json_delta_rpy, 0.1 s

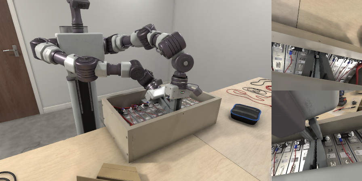R 670 235 108, 87 5 -49, 6 -100 0, 4. L 683 235 103, 7 -12 -99, 2 -99 12, 16. Camera 1075 -174 443, -81 46 -38, 49 87 -1

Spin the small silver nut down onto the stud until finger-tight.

{"right": {"grip": 0.00}, "left": {"position": {"x": 1.9, "y": -1.1, "z": -0.4}, "grip": 0.12}}
